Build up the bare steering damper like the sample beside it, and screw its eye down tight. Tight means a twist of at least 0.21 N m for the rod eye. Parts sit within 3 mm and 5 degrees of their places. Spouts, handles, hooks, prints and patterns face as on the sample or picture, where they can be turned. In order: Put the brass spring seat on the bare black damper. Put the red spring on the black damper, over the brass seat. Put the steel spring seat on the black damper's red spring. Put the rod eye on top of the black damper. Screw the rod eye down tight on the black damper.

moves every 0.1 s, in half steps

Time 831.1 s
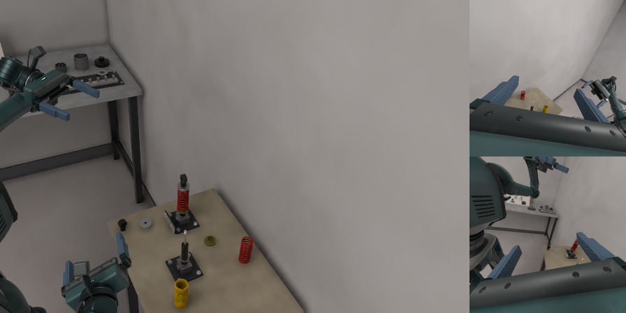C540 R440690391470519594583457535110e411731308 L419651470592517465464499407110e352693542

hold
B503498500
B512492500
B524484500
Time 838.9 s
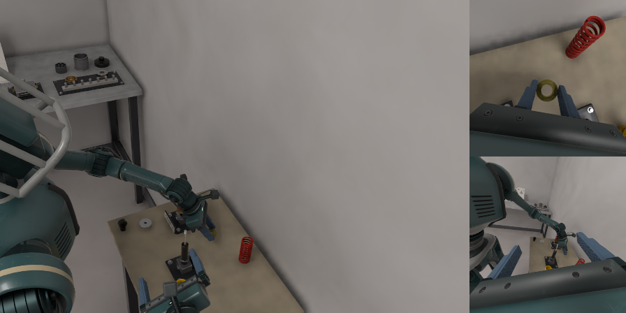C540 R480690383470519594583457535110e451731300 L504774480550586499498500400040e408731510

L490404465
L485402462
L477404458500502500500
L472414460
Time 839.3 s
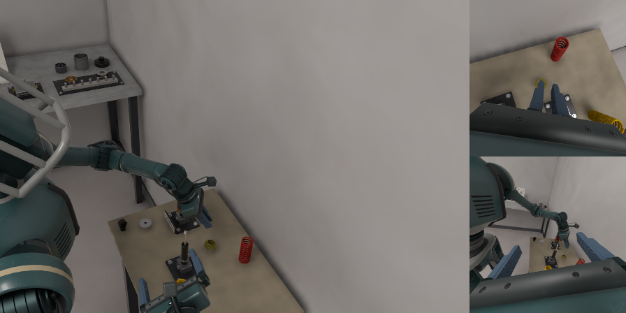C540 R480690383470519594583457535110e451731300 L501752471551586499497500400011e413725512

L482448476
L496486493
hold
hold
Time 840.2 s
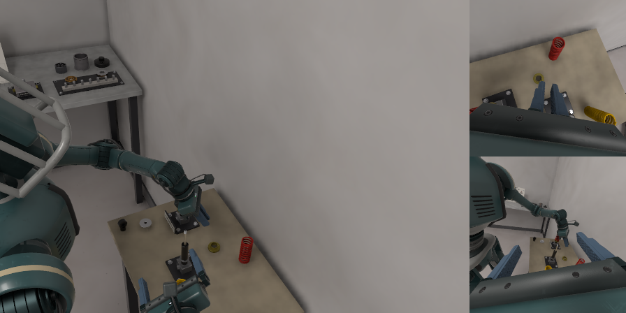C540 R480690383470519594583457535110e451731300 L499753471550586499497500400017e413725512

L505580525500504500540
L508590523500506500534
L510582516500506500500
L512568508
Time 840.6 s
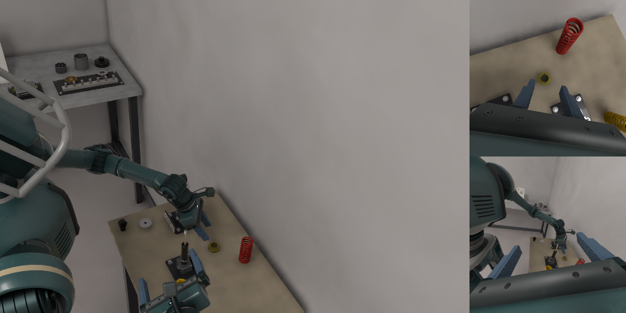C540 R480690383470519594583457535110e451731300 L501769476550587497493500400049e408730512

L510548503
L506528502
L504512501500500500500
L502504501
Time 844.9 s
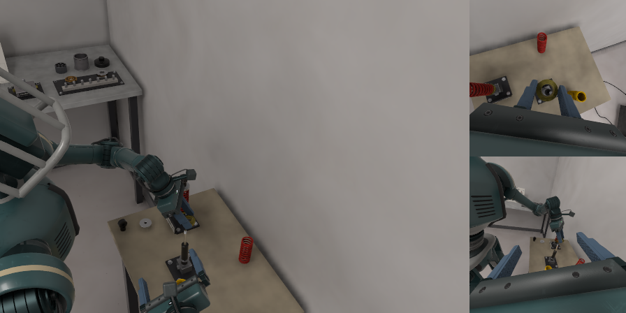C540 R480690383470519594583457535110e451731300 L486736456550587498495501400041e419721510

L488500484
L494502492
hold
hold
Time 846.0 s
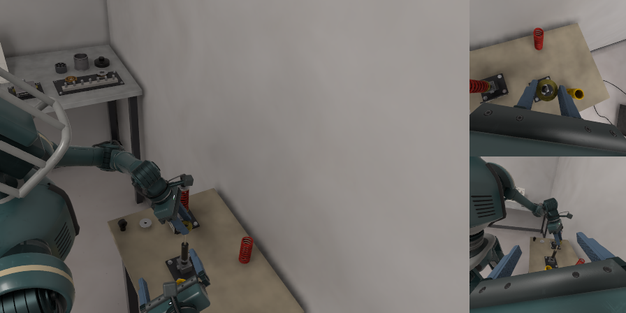C540 R480690383470519594583457535110e451731300 L485739453550587498495500400041e419723509

L502554501
L502562501
L501560498
L500544500
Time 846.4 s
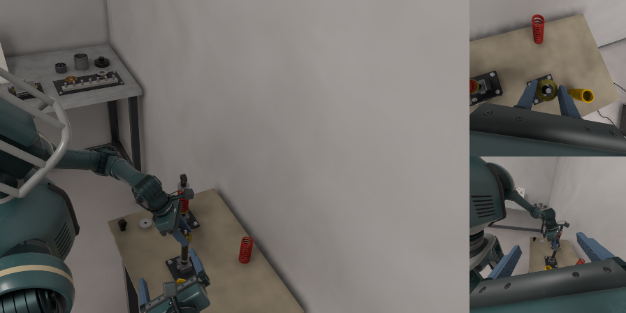C540 R480690383470519594583457535110e451731300 L486752453549587498495500400041e414728509

L500526500
L500512500
hold
hold
hold
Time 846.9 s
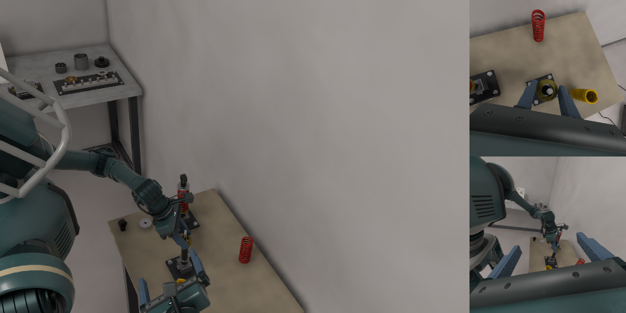C540 R480690383470519594583457535110e451731300 L486755453549587498495500400041e413729508

L498506499
L498514499
L500520500
L500522500
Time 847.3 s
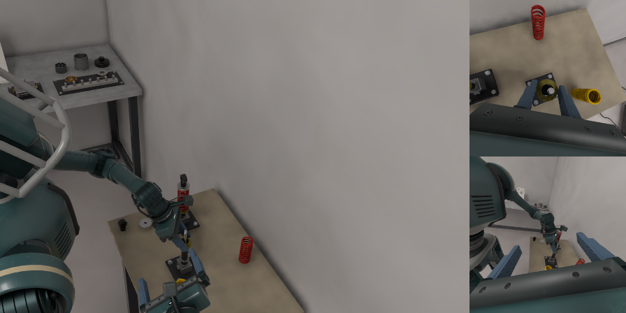C540 R480690383470519594583457535110e451731300 L485758453549587498495500400041e412730508

L500530500
L500540500
L500546500
L500548500
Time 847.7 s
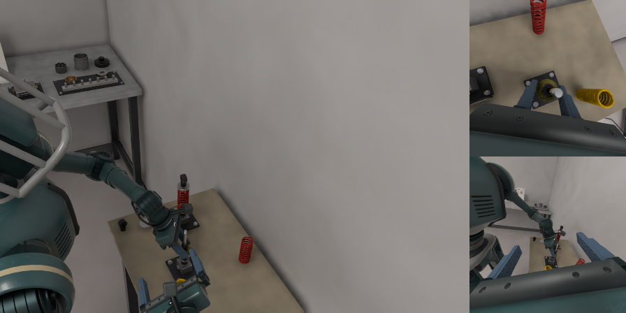C540 R480690383470519594583457535110e451731300 L485767453549587498495500400041e409733508

L500540500
L500528500
L500520500
L500514500
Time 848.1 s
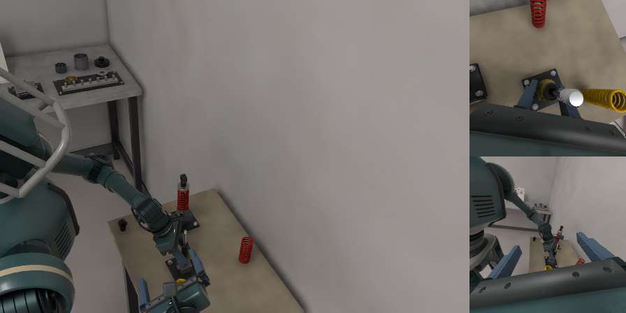C540 R480690383470519594583457535110e451731300 L485773453549587498495500400041e407735507

L501506498
hold
hold
L500502500498500499512
hold
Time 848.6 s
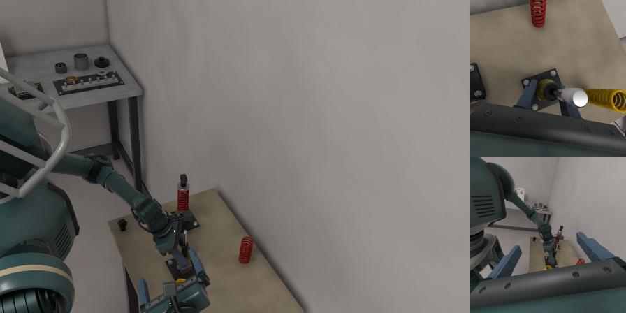C540 R480690383470519594583457535110e451731300 L485774453549587497495500400047e406735507

L500502500500500500500
hold
L500500500
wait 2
L496492501500500500507
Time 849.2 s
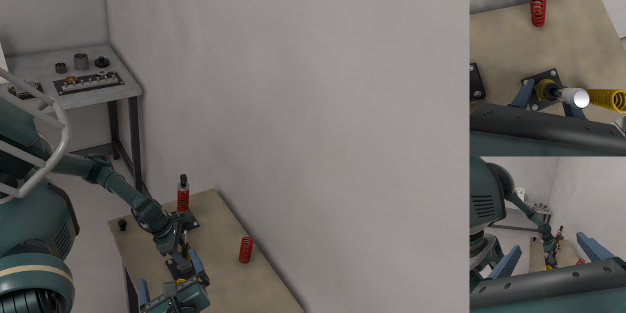C540 R480690383470519594583457535110e451731300 L485774453549587498495500400053e406735507

L489480501
L481462500
L475444499
L475424499
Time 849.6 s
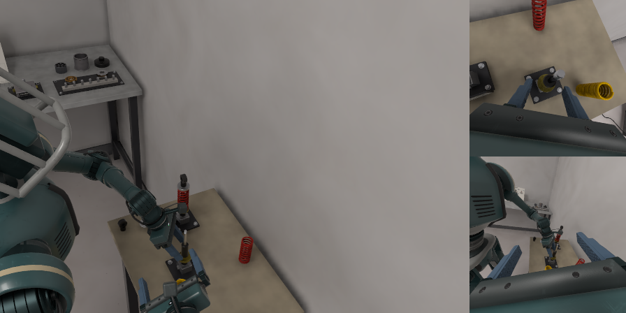C540 R480690383470519594583457535110e451731300 L481763453550587497495500400060e406733509

L480412498
L498414499501498502500
L519428500500496506500
L543446505500494506500
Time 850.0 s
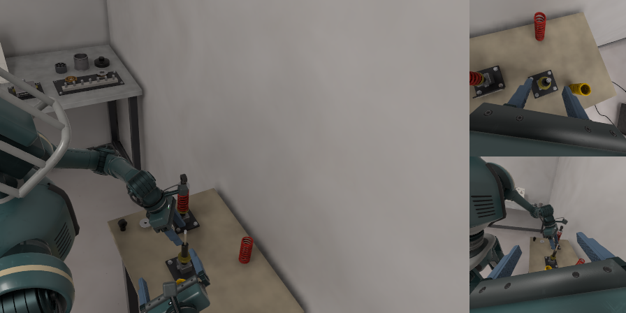C540 R480690383470519594583457535110e451731300 L482746453547588498497500400060e414727509

L562464510500494506500
L580488518500494508500
L593504524500492506500
L594520527501494504500
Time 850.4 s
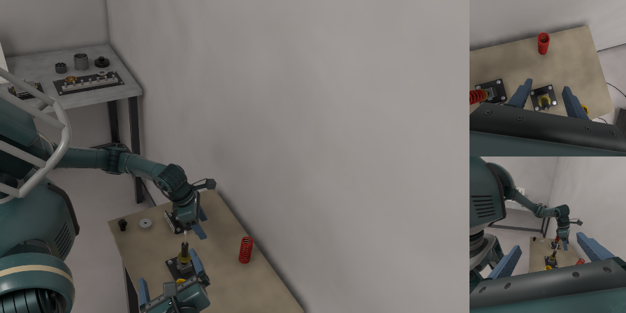C540 R480690383470519594583457535110e451731300 L500744458543590501503500400060e424722504

L594530529501496504500
L591538530501496502500
L586542526
L575540523
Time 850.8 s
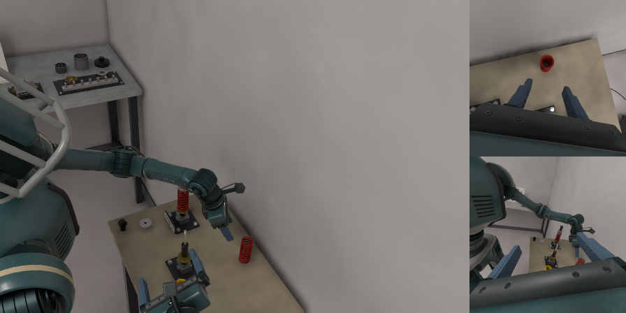C540 R480690383470519594583457535110e451731300 L520752464540592502505500400060e432718497

L560534516
L541526510
L524516505
L511508504
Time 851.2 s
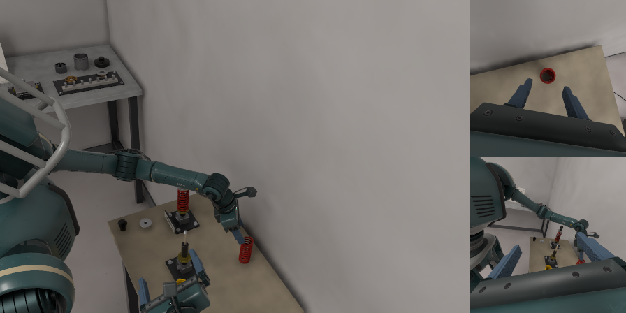C540 R480690383470519594583457535110e451731300 L527757466541591502505500400060e436716492

L506504502500500500500
L502502501
hold
hold
L502506501
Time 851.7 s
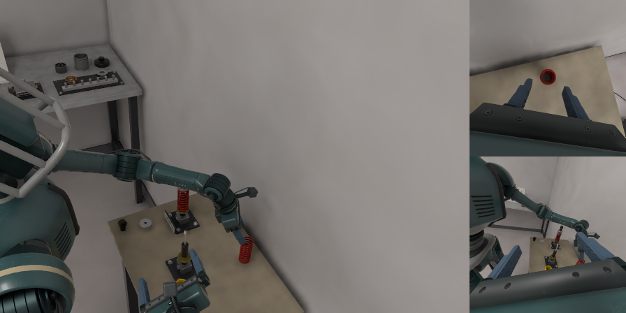C540 R480690383470519594583457535110e451731300 L528757466541591502505500400060e436716491

L506516500
L511528499
L515538500
L519542500
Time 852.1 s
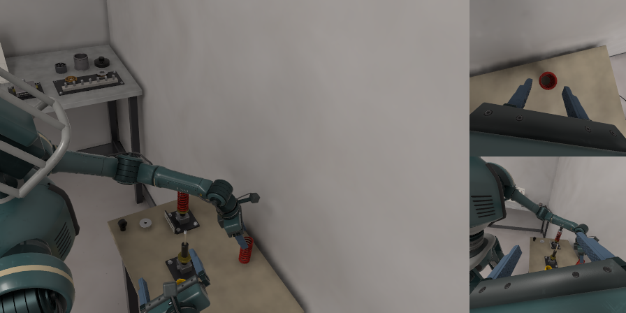C540 R480690383470519594583457535110e451731300 L530764466541591502505500400060e437717489

L519542500
L516540501
L516536501500500500490
L513526500
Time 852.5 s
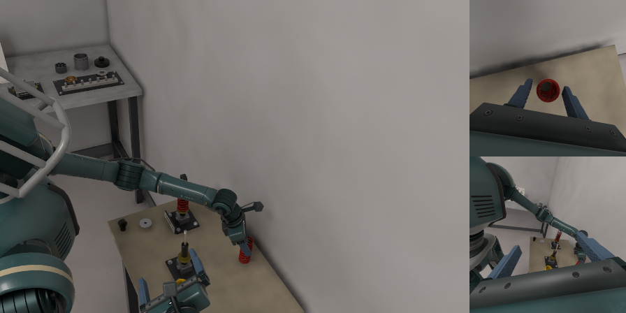C540 R480690383470519594583457535110e451731300 L534773466540591502505500400055e439718483

L509516499
L504508501
hold
hold
L500500500
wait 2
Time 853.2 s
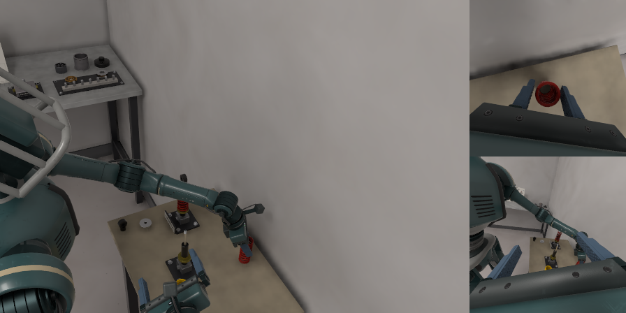C540 R480690383470519594583457535110e451731300 L535774466541591502505500400050e440718481

L500500500500500500460
L500500500500500500460
L500500500500500500460
L500500500500500500461
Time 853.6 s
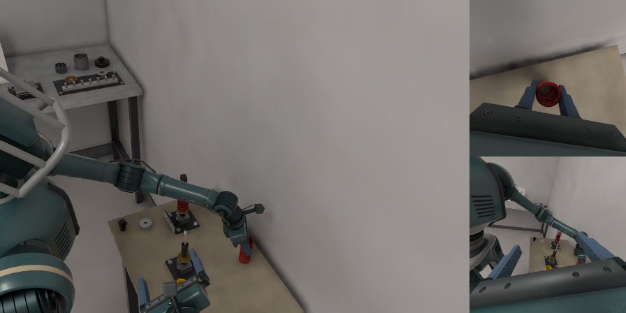C540 R480690383470519594583457535110e451731300 L535774466541591502505500400039e440718481

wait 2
L500494500
L498486499
L492468498
L482452497500502500500
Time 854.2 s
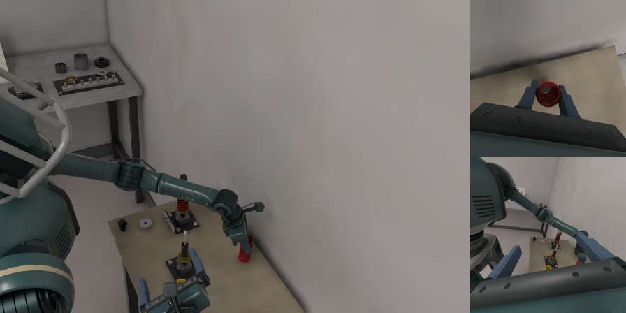C540 R480690383470519594583457535110e451731300 L534771466541591502505500400039e439717483

L470436495500504500500
L457424491500508500500e480500544
L447418490500512500500
L439418488499514502500
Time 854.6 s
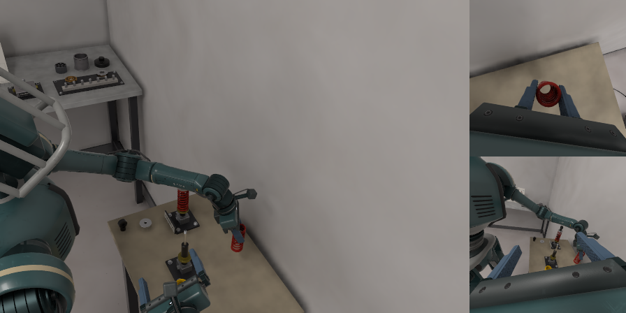C540 R480690383470519594583457535110e451731300 L525755464541591499499500400039e435717493

L437420487499516502500
L436424485500518500500
L434424484500518500500
L432424483499518502500
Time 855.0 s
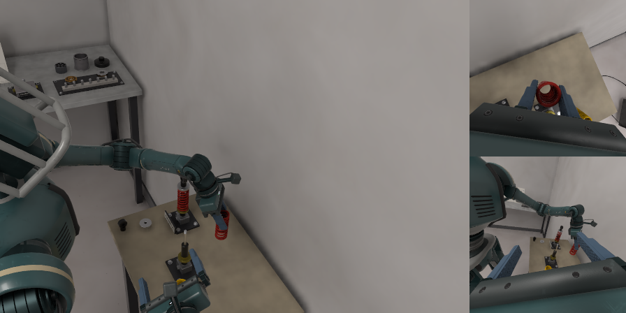C540 R480690383470519594583457535110e451731300 L511738461541591494486500401039e431714502

L428430482499516502500
L424438481500514500500
L427448480500510500500
L435466480500506500500e490472524
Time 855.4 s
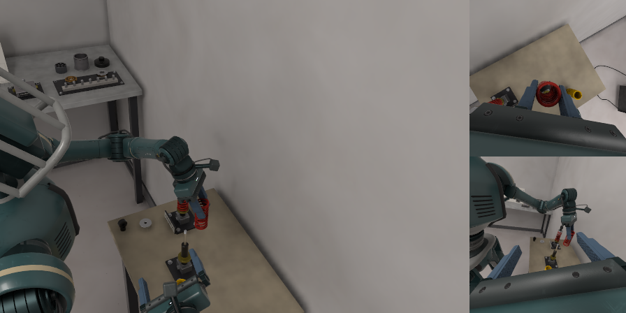C540 R480690383470519594583457535110e451731300 L495724456540591490476500403039e428711507

L449480482e489464530
L466492489e492474519
L483496495e495486509
L492498498
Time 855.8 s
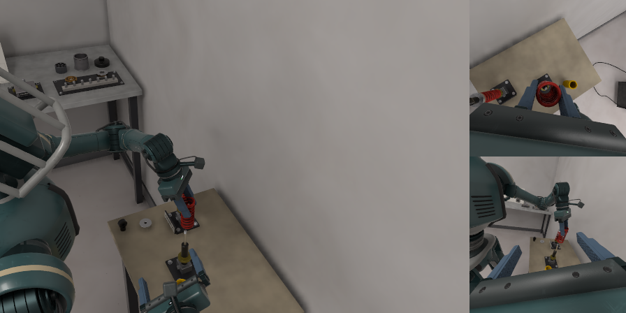C540 R480690383470519594583457535110e451731300 L487721454540591490475500403039e426705512

hold
hold
hold
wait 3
L497508497499500502500
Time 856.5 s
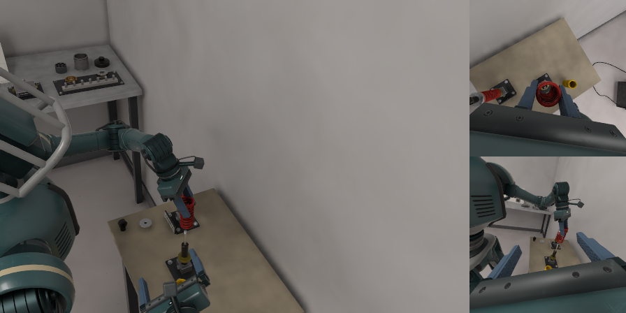C540 R480690383470519594583457535110e451731300 L487721453540591489475500403039e426705512

L495522496
L495540496498500501500
L496554499
L498562499
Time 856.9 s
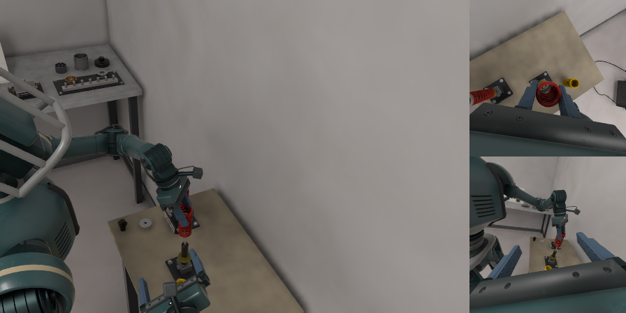C540 R480690383470519594583457535110e451731300 L486731453539591488475498403039e423710513

L500564500
L500554500
L500546500
L500544500
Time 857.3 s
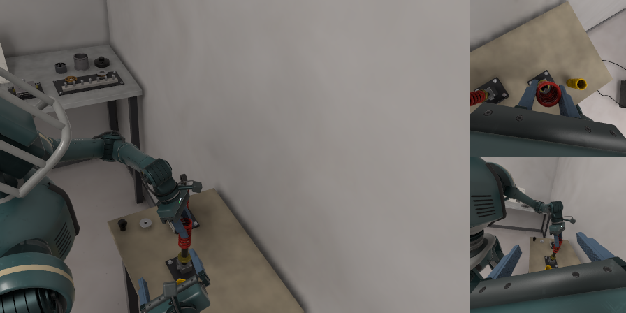C540 R480690383470519594583457535110e451731300 L486743453539592488475498403039e419716513

L500546500
L499546502
L500542500
L500530500
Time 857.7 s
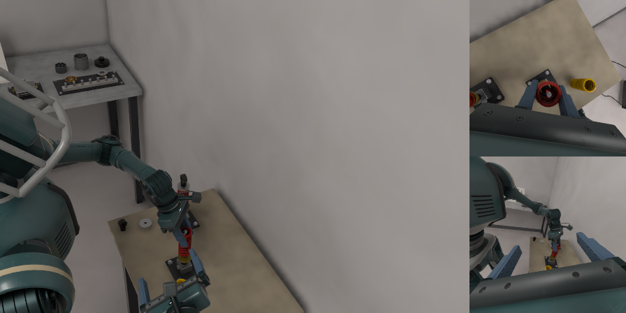C540 R480690383470519594583457535110e451731300 L486753453539592488475498403039e416720513

L500520500
L500516500
L498514499
hold
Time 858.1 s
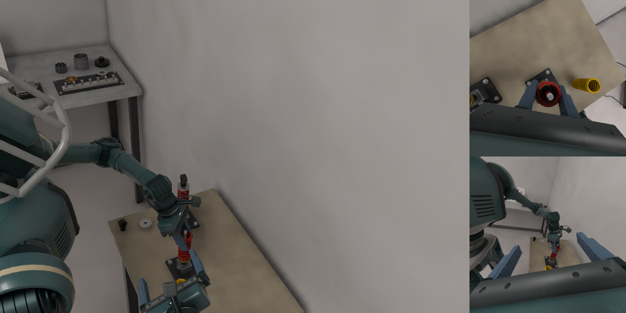C540 R480690383470519594583457535110e451731300 L486757453539592489475498403039e415722512

L500500500
hold
hold
L500500500500500500513
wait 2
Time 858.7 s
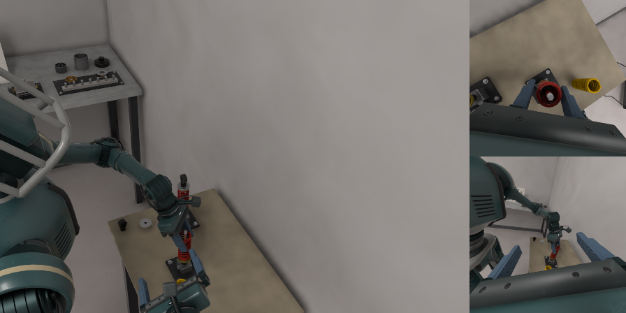C540 R480690383470519594583457535110e451731300 L486757453539592489475498403052e415722512

hold
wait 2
L493496502500500500508
L484490505
L468494517499496502500
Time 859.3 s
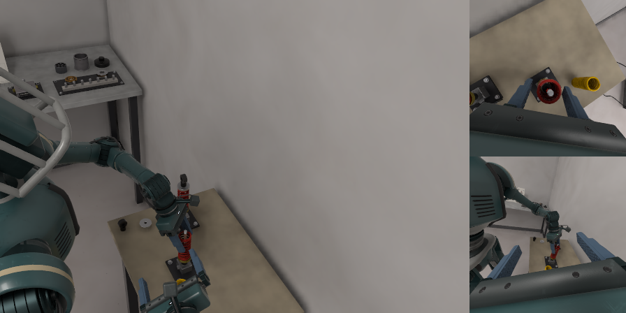C540 R480690383470519594583457535110e451731300 L484756453539591489475498403060e414721513

L452504527499488504500
L441514536498478506500
L437522543500470508500
L441524549500466508500
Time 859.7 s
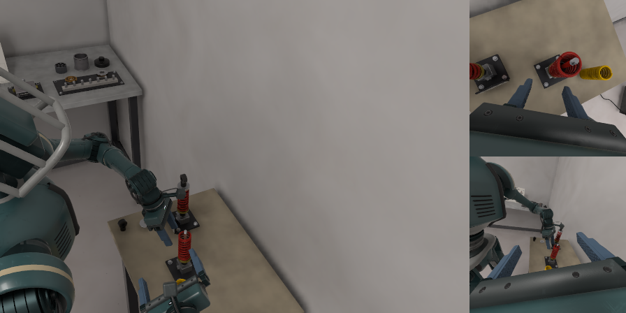C540 R480690383470519594583457535110e451731300 L472758461536593494490497401060e404722519

L445526550500464508500
L449524551500466508500
L450526556500466506500
L452526561501464504500
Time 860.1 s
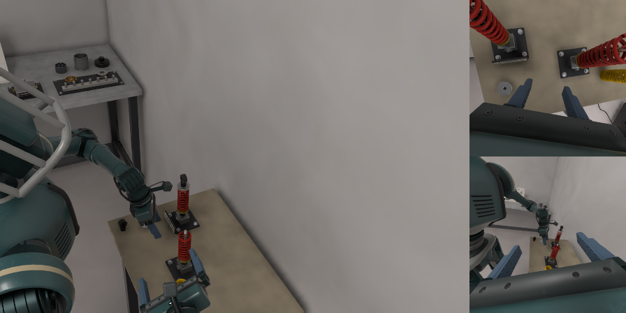C540 R480690383470519594583457535110e451731300 L460764472531595503517497402060e391722524

L453528565501464504500
L452532569503466505500
L454536574503470503500
L462538568502478501500
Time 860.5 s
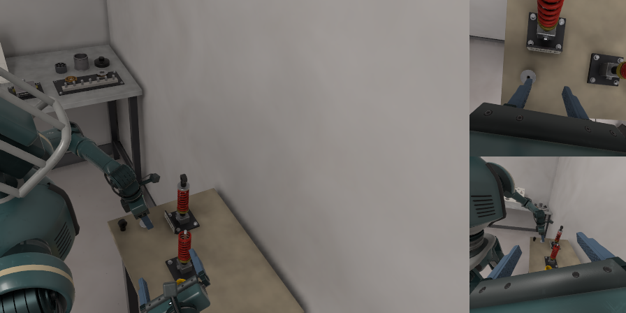C540 R480690383470519594583457535110e451731300 L449770487527596512542500409060e377719528

L473538554500488500500
L484530533
L492520519
L498510508
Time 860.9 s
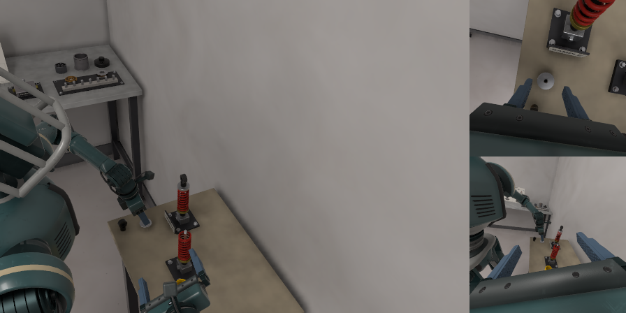C540 R480690383470519594583457535110e451731300 L445777496526596513547500412060e369715529

hold
hold
hold
hold
L502510501
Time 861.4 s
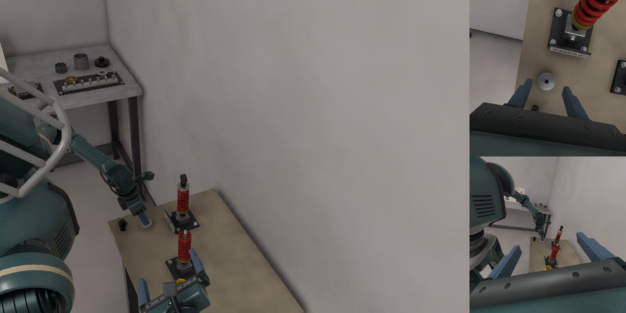C540 R480690383470519594583457535110e451731300 L445778496526596514547500412060e369715529

L505522504
L509532505
L511536505500500500491
L508532507
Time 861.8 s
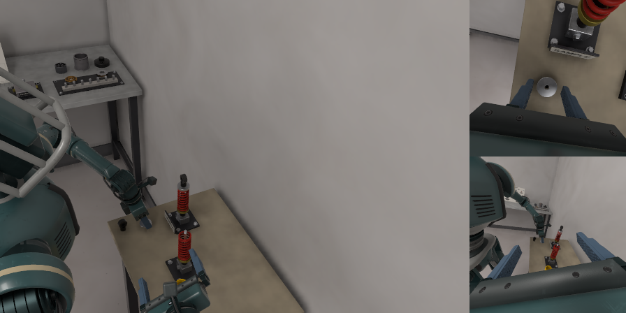C540 R480690383470519594583457535110e451731300 L447785497526596514547500412051e369718528

L505522504
L502512501
L502504501
hold
hold
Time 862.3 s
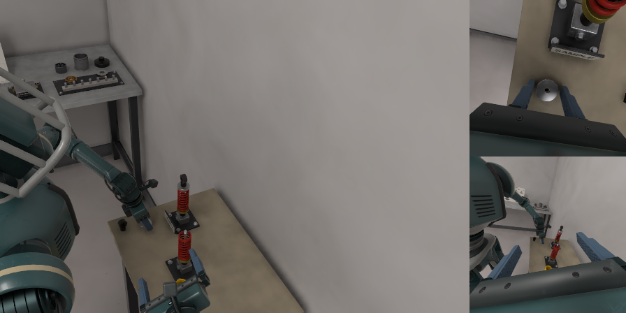C540 R480690383470519594583457535110e451731300 L447787498526596514547500412051e370720528

L500498500500500500460
L500500500500500500460
L500500500500500500460
L500500500500500500460
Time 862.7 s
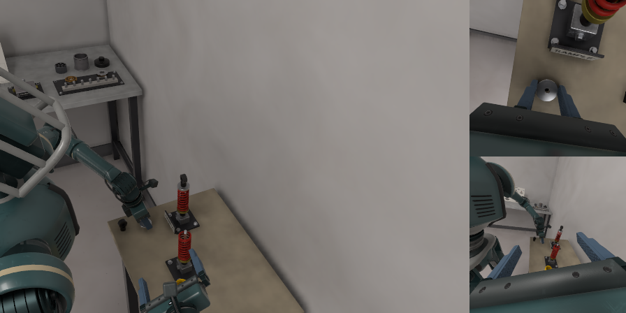C540 R480690383470519594583457535110e451731300 L447787498526596514547500412040e370720528

L500498500
L500490500
L503480497
L510464486502504501500e517492505
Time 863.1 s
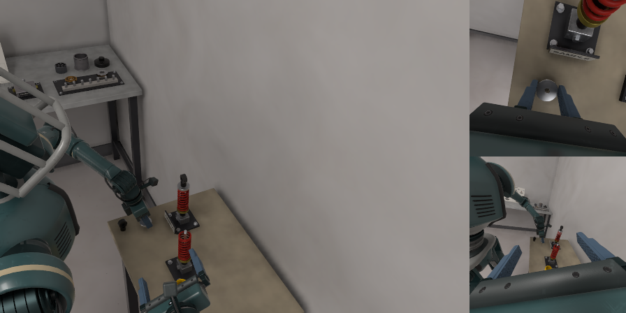C540 R480690383470519594583457535110e451731300 L447785498526596514547500412040e370719528

L518450474499508502500
L529440461499516502500
L537434448499526502500
L541432441500530500500
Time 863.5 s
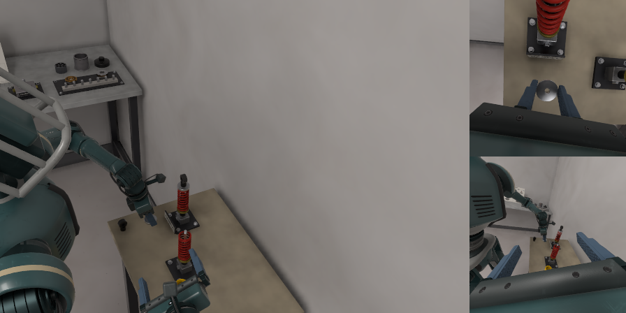C540 R480690383470519594583457535110e451731300 L455770488527596509533500405040e379719528

L544432438500532500500
L547432437500532500500
L546432439500530500500
L543432440501528498500
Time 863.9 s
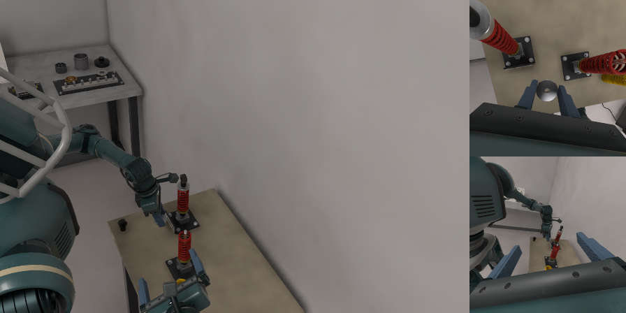C540 R480690383470519594583457535110e451731300 L465755474528596502509500400040e396719524

L543432440501524498500
L543432440500518500500
L542436444500514500500
L539444449501508498500e568470470
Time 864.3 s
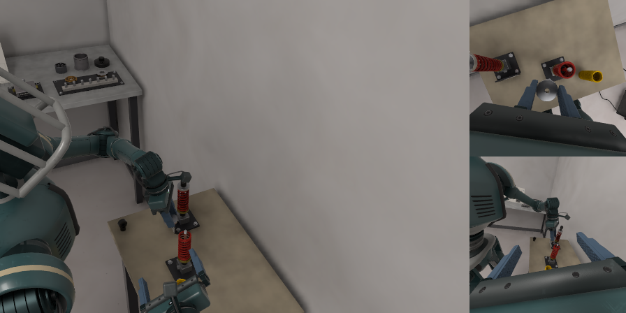C540 R480690383470519594583457535110e451731300 L475741461529596499496500400040e414716517

L531456459501504498500e554456481
L521470473e535466488
L511484485e519482491
L505492491e509488497
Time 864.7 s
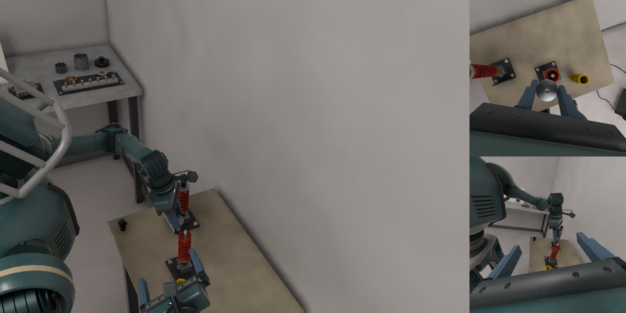C540 R480690383470519594583457535110e451731300 L479735456530596499495500400040e422709514

Le503486503
L500500500
hold
hold
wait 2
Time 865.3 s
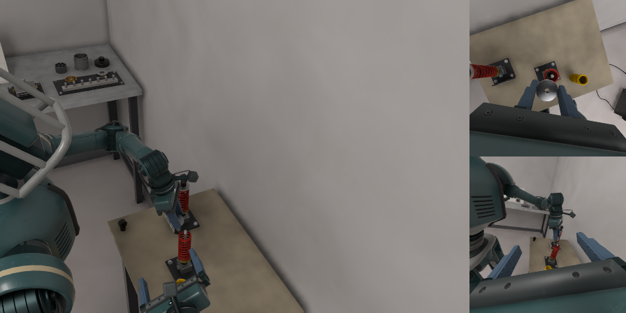C540 R480690383470519594583457535110e451731300 L479735456530596498495500400040e423707514

L509502497
L519504493499500502500
L529508488
L531514487
